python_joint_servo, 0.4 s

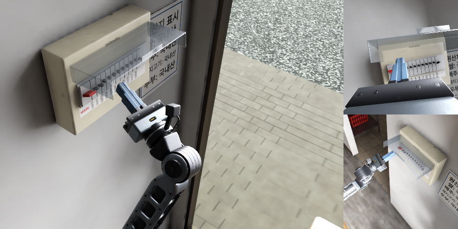R joints -6 86 25 108 -5 -77 152, 879 -164 1615, 91 -19 37, -20 -98 1, 0. Torso joints 325. Camera 428 329 2133, 40 -63 -66, -82 -57 6
arm.servo_j([-0.111, 1.496, 0.432, 1.893, -0.079, -1.349, 2.649])
arm.gripper.move(0.000)
torso.move(0.325)

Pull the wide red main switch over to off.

arm.servo_j([-0.203, 1.530, 0.442, 1.801, -0.185, -1.273, 2.638])
torso.move(0.317)
